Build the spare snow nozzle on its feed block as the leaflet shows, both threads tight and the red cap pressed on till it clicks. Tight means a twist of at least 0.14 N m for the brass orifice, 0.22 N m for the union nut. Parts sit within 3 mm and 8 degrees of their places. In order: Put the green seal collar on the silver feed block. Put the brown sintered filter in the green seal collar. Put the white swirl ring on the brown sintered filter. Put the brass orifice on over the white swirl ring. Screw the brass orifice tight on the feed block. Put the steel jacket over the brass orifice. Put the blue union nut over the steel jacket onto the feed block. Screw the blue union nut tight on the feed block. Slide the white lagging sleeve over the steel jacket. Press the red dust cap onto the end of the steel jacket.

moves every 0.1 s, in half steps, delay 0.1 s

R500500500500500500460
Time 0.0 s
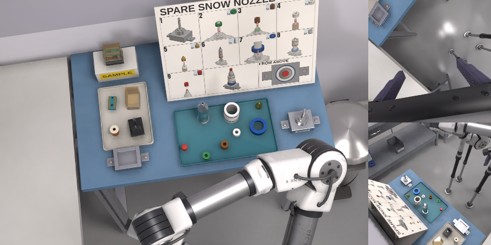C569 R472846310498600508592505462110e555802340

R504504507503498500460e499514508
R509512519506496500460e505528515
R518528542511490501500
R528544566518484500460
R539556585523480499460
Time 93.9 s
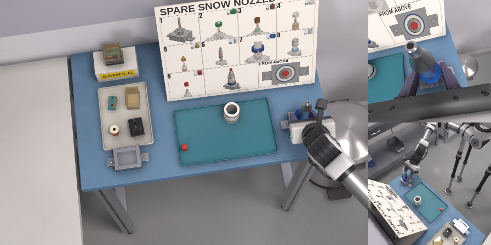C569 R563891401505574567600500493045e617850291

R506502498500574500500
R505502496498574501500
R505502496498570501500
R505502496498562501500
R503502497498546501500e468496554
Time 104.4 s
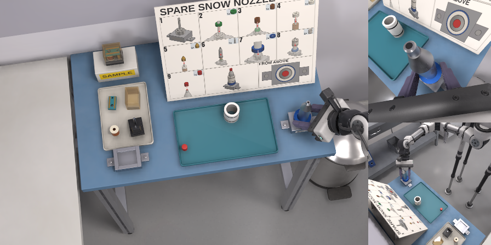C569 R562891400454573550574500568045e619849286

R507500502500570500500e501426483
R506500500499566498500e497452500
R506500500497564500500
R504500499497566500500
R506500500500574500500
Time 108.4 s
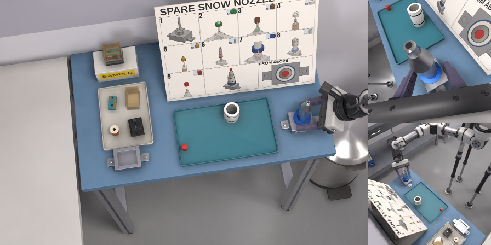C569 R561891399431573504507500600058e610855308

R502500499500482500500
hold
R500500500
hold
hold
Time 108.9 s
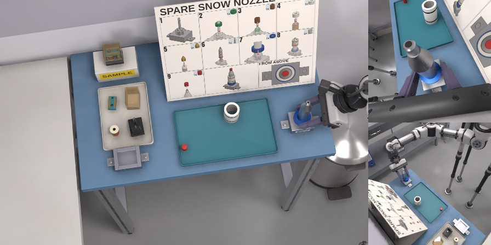C569 R561891399431573497495500600045e608855311

R499500498499502498494
R500500500499510498500
R500500500500520500500
R500500503500538500500
R500500503500558500500
R501500504500572500500
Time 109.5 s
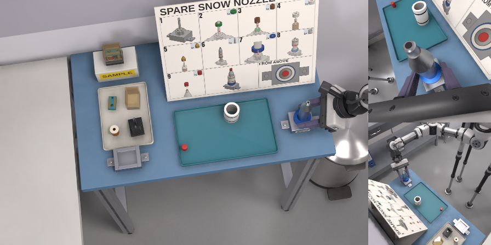C569 R561891399433573515522500598045e613855302

R504500505500578500500
R504500505500580500500
R504500505499580498500
R505500503499574498500
R505498503498566501500
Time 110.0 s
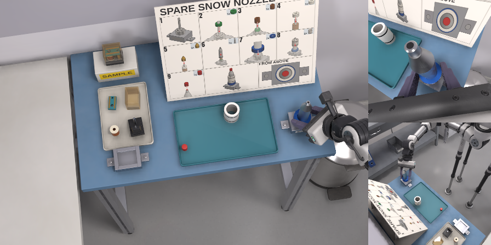C569 R562892400460574554580499560045e619841285

R504498502498562501500e492430499
R504500502498560501500
R506500500498560501500
R506500500498566501500
R506500500498576501500
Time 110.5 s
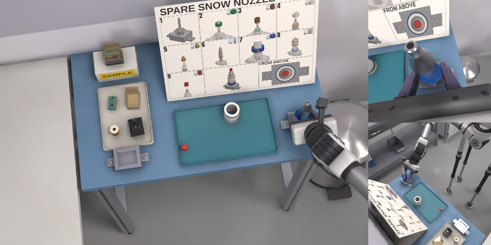C569 R563892401495574567600499508045e616830289

R506500500500580503500
R504500499501582502500
R504500499501580502500
R504500499500574503500
R502500499500560503500
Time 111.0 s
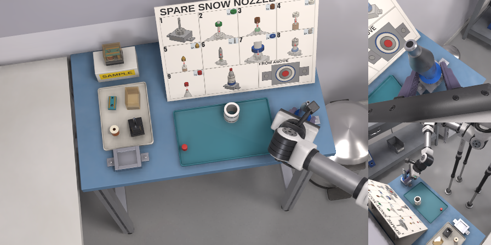C569 R564892400540574554581499441045e608832310

R502500499500542500514
R500500500500522500512
hold
hold
hold
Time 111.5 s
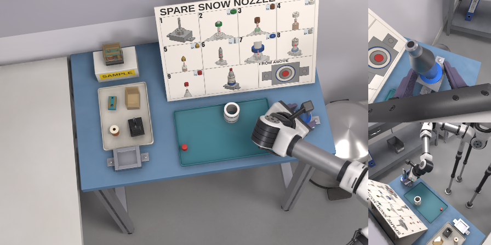C569 R564892400550574545568499427057e603833317

hold
R500500500500492500500
R500500500500480500500
R498500501500458500500
R498500501500440500500
R498500501500426500500e548492406
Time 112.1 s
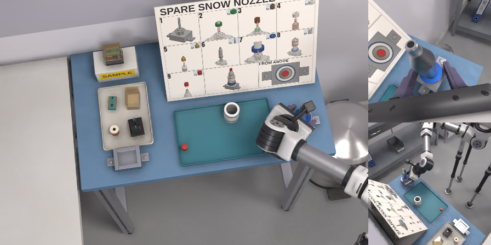C569 R564892400540574555582499442057e609832308

R496500501500420500500
R496500501498418501500
R496500501500418503500
R497500500501426502500e513484444
R496498498501436502500e501468467
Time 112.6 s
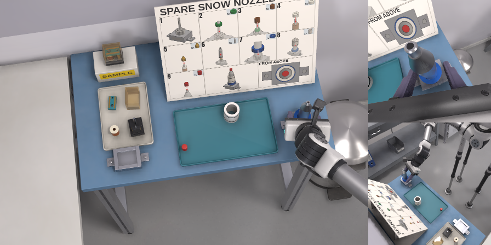C569 R563892400490574566599500515057e617830288

R497498500500442500500
R498498501500442500500e511538488
R498500501501442502500e516588497
R496502498501436502500
R496502495500428500500
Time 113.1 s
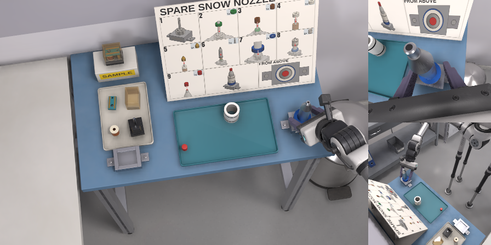C569 R562892400457574552578500563057e619841286

R493500495500420500500
R496502495500418500500
R496502495500418500500
R496500495500424500500
R496500495500436500500
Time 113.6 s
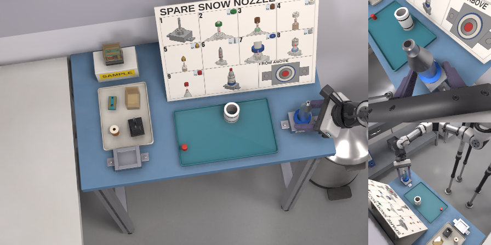C569 R561891399434573516524500597057e613854303

R497500497500456500500
R499500498500474500483
hold
hold
hold
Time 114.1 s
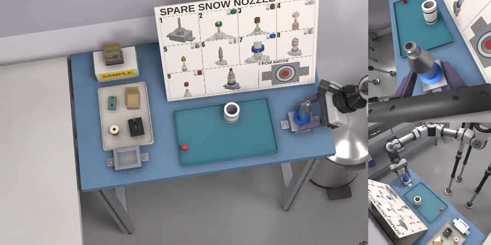C569 R561891399431573497495500600046e609854311

hold
hold
R502500499499504498494
R501502502499514498500
R501502502500530500500
R503502503500550500500
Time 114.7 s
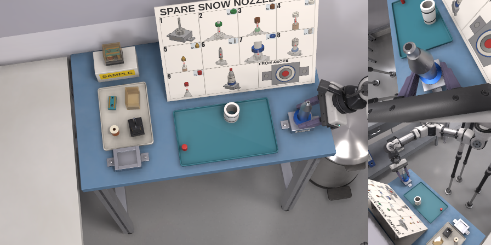C569 R561891399432573504506500600045e611854307

R504502505500566500500
R504502505499576498500
R507500505499580498500
R507500505499580498500
R508500503500576500500
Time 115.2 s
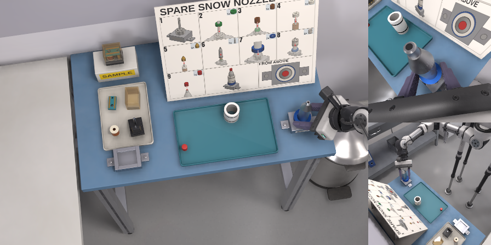C569 R561892400446573541560500580045e618847288

R507500502500568500500
R507500502500560500500
R506500500499556498500e484420506
R504502499497558500500e495482510
R504500499498560501500e500516516
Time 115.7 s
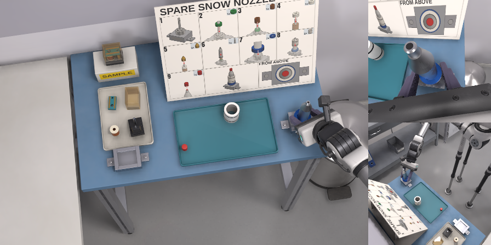C569 R562892401481574565596500529045e617829286

R504502499500566500500
R506500498500574500500
R506502498498580501500
R506502498498582501500
R503502497501580502500
